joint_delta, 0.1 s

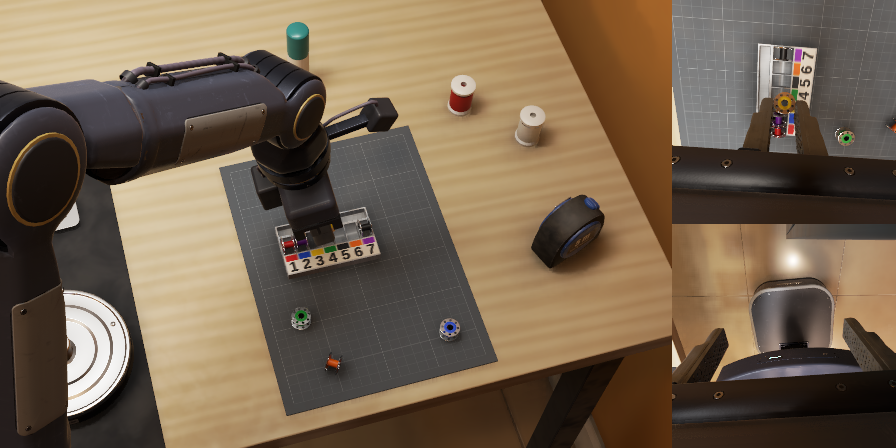R joints -45 26 -3 89 -14 79 47, 377 19 215, 0 0 -100, 0 -100 0, 110. L joints 31 18 -7 98 -9 45 -40, 407 476 53, 18 -3 -98, -10 -99 1, 20. Torso joints 426. Camera 207 -69 1042, 19 47 -86, 94 -35 2

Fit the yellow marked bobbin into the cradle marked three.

R500500500500500500500500 L420579464386403684610497
